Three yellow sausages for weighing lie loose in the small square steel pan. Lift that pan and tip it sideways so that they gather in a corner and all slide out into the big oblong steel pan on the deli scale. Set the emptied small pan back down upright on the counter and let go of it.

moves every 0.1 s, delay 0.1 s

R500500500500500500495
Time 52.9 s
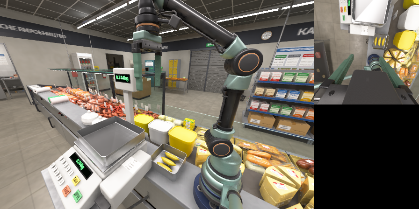C521 R494516335500600500558500582080

R501507502
R503518504500500500487
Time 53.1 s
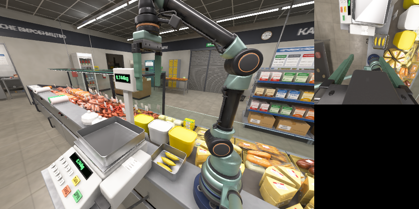C521 R494517335500600500558500582076

R505529506
R506539509500499500492
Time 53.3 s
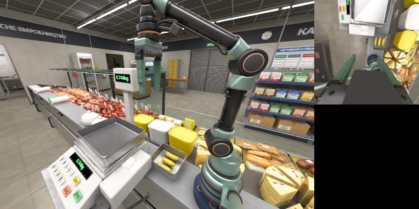C521 R495522336500600500558500582067

R506545510
R507547510500500500493
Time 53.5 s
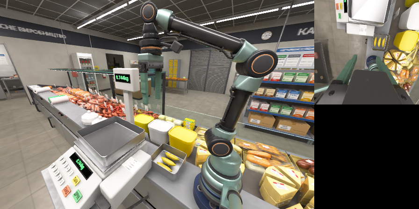C521 R496534339500600500557500582059

R507548510
R507548510500500500492
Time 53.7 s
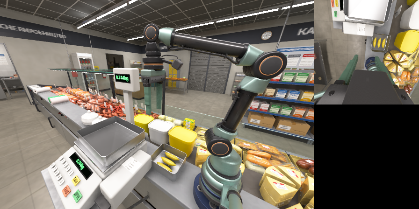C521 R498545341500600500557500582052

R507548510
R506548509500500500494
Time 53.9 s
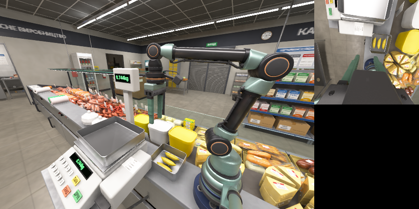C521 R499553343500600500557500582044

R506549508
R506549508500500500494
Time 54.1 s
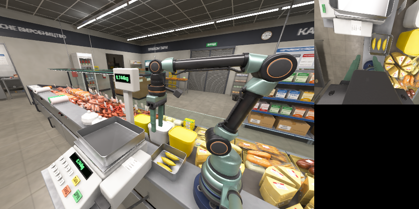C521 R501564345500600500557500582038

R506549508
R505549508500500500496
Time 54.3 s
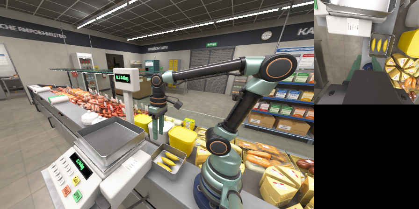C521 R502575346500600500557500582032

R504549507
R504549506
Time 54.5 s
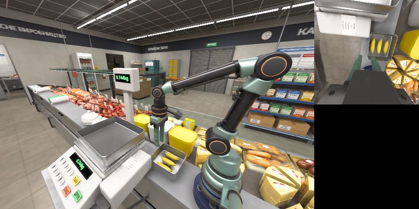C521 R503586348500600500557500582028

R503546504
R502543503
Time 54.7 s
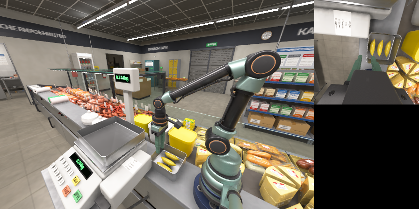C521 R504597349500600500557500582028

R501535502
R501524501500500500497
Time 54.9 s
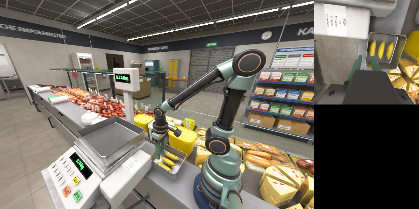C521 R505606350501600500557500582028

R500513501
R499506501
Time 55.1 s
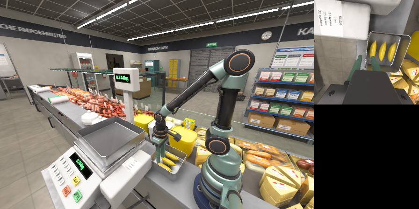C521 R505611350501600500557500582027

R500502500
hold
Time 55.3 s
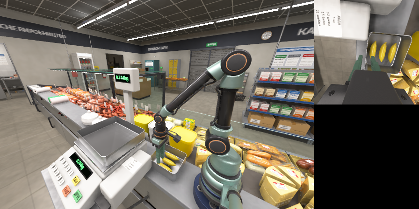C521 R505612350500600500557500582025

R500500500
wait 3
R500510500
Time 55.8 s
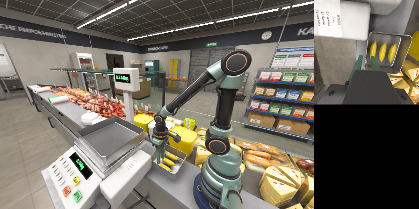C521 R505612350500600500557500582025

R500521500
R500527500
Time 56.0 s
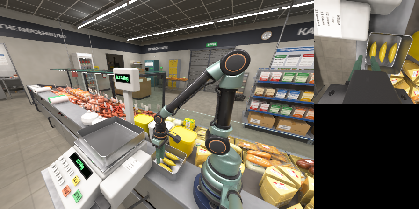C521 R505615350501600500557500582025

R500528500
R500523500
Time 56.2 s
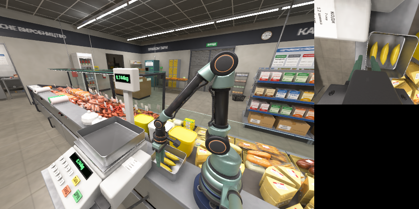C521 R505620350501600500557500582025

R500515500
R500508500
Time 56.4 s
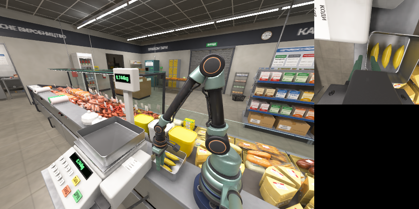C521 R505625350501600500557500582025

hold
hold
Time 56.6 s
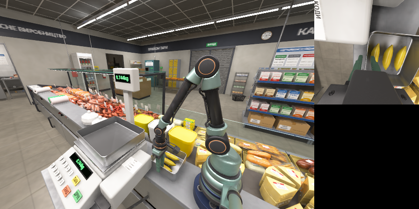C521 R505627350501600500557500582025

R500499500500501501475
hold
